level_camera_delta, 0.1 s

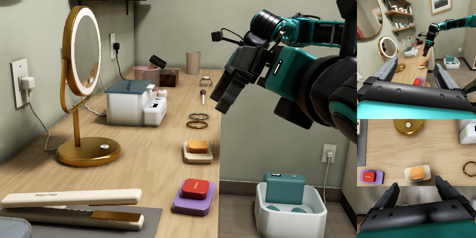R 105 236 906, -49 87 -2, -4 0 100, 94. L 129 93 506, -18 7 98, 90 42 14, 94. Camera 380, 1 30 95, 100 -2 0

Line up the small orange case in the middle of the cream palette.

R509485500500500500500 L500500500
